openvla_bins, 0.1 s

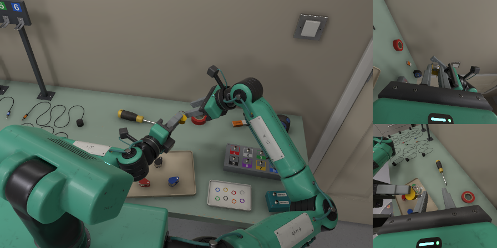R 17 -47 1064, -71 19 68, 40 -68 62, 37. L -27 -14 1023, 54 -58 60, 26 -57 -78, 17. Camera 961, 4 -67 -74

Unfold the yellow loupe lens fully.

127 130 126 131 122 121 87 128 128 128 128 128 128 1
